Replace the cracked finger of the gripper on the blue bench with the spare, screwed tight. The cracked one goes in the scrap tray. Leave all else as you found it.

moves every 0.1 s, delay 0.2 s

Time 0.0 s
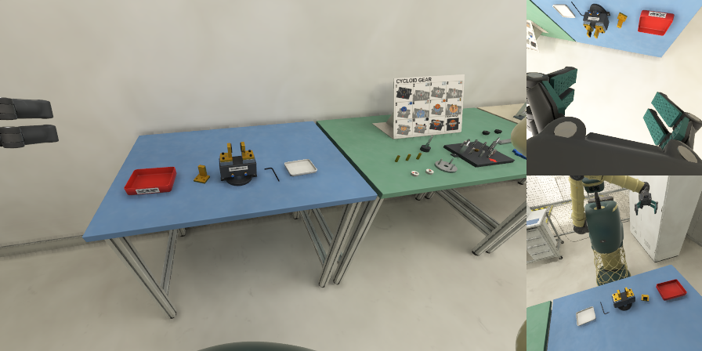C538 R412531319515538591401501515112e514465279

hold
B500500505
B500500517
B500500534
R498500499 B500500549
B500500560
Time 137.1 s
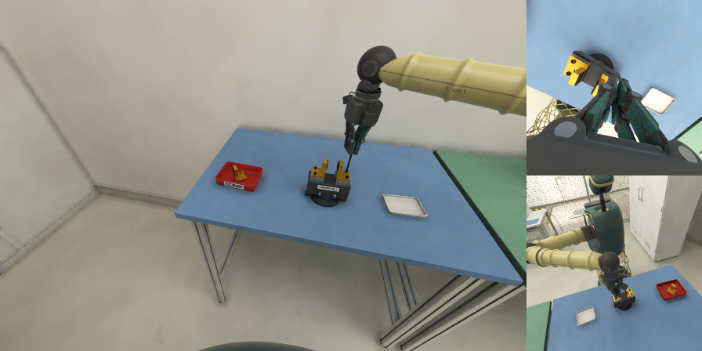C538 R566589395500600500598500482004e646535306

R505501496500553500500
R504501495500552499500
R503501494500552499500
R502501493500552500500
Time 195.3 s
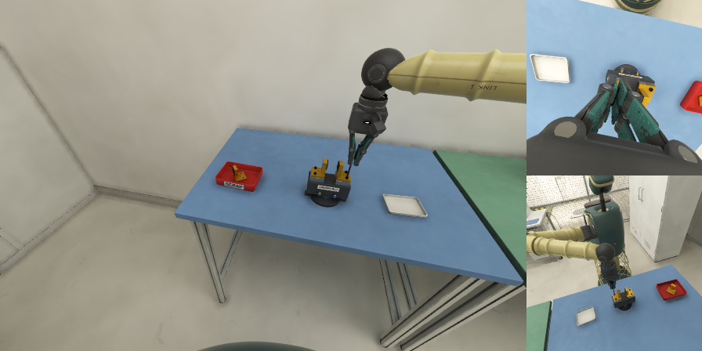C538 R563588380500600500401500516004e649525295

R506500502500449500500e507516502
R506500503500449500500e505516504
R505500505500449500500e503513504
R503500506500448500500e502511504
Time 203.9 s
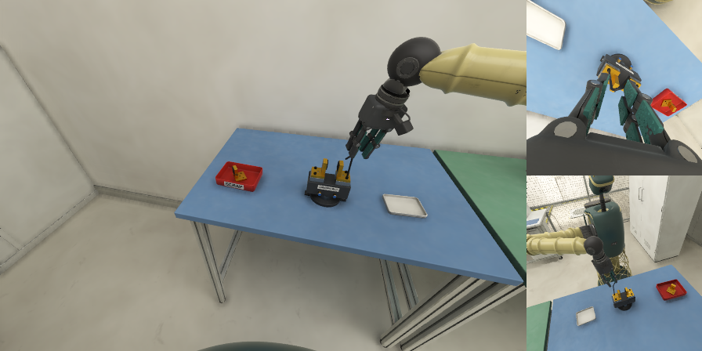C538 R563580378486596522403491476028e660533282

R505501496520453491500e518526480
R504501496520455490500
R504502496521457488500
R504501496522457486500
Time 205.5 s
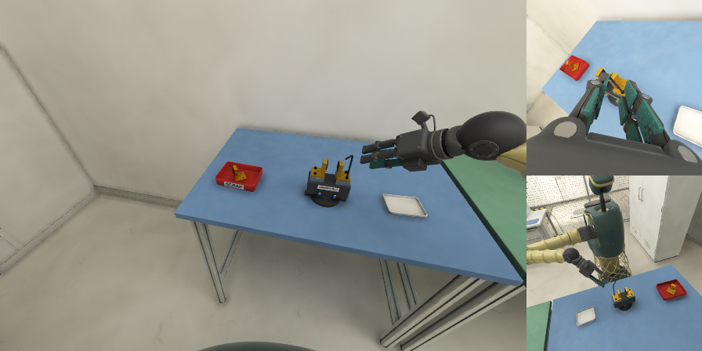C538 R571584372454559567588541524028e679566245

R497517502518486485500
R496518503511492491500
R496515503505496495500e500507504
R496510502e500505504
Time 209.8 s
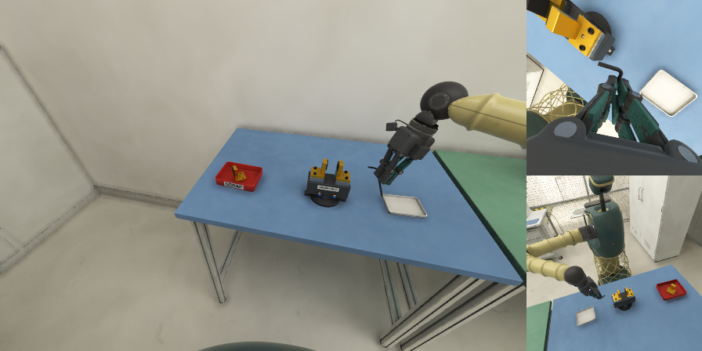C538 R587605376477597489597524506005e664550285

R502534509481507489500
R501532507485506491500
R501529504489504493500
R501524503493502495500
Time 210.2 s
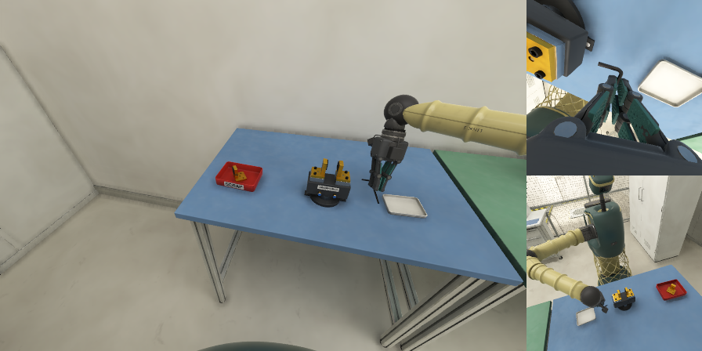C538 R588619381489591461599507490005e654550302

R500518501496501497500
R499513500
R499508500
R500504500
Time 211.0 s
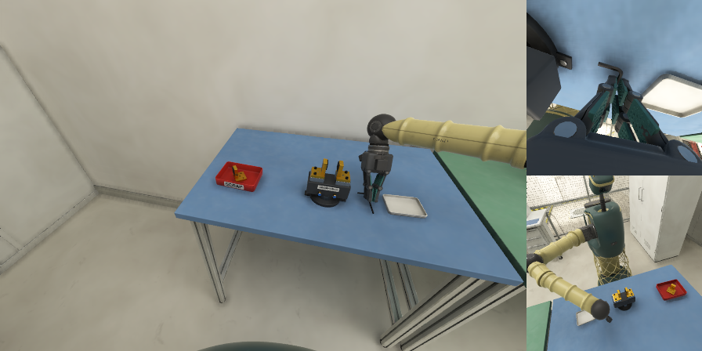C538 R589630382493587452599500486005e650553308

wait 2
R499502500
R499504500
R500506500
R500505500
R499503499
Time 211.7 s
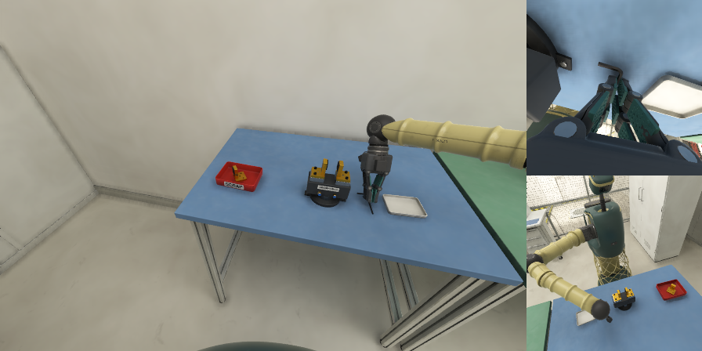C538 R589631382493587452599500486005e650553308

hold
hold
R500500500
R500500500500500500518
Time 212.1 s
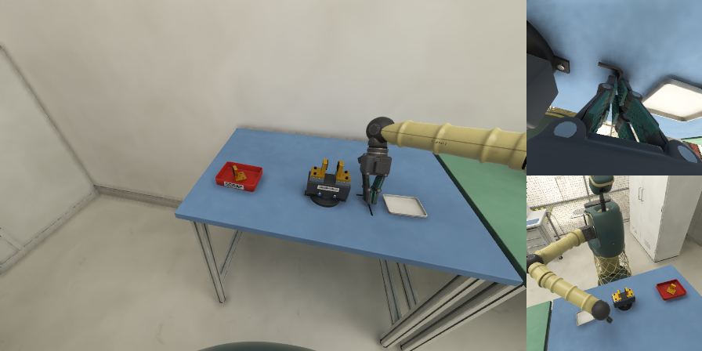C538 R589633382493588452599500486005e650553308

hold
hold
hold
hold
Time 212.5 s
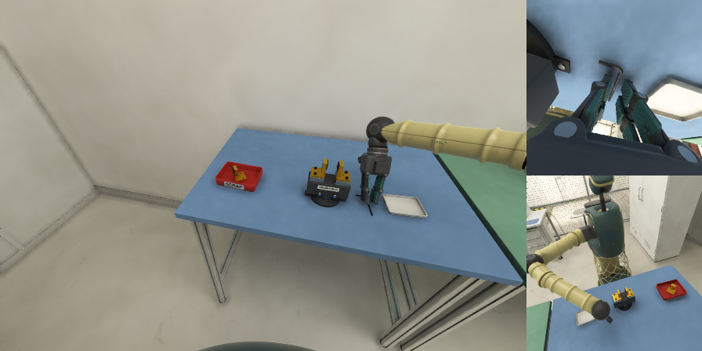C538 R589632382493588452599500486023e651553308

hold
R500498500500500500536
R500494499
R499485498
R498477496
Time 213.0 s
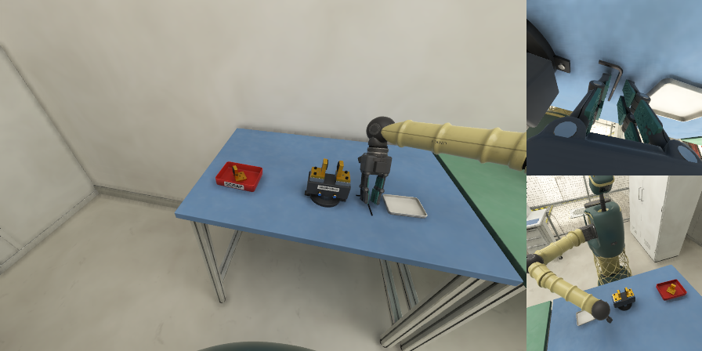C538 R589632382493588452599500486032e651553308

R497469492
R496465488
R496461485
R496461483
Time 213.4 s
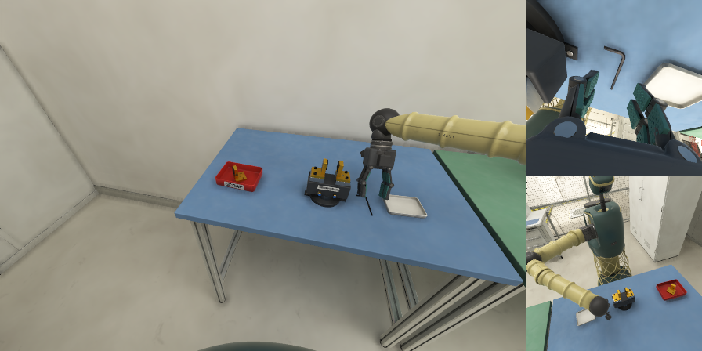C538 R588621380493588453599500486060e652548304

R495464482
R495469484
R496477489
R498486493
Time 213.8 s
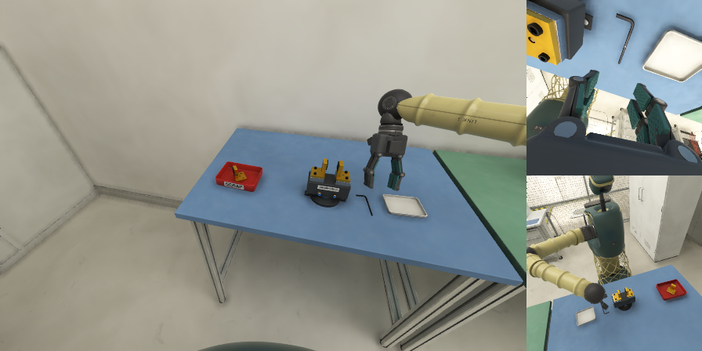C538 R586605372493588453599500486060e654542298

R499494497
hold
hold
hold
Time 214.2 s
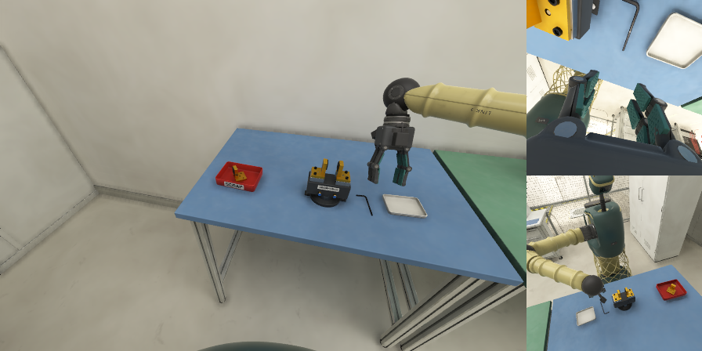C538 R586600370493588453599500486060e655541297

hold
hold
hold
hold
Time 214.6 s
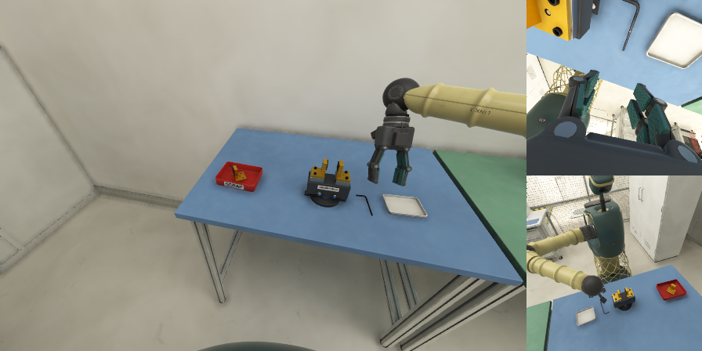C538 R586600370493588452599500486060e655541297

hold
hold
hold
hold
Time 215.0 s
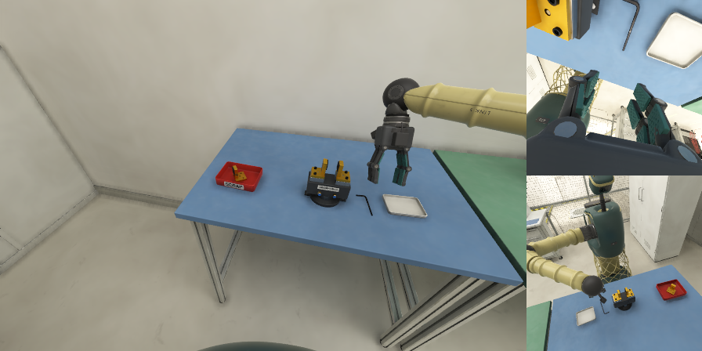C538 R586600370493588452599500486060e655541297

done
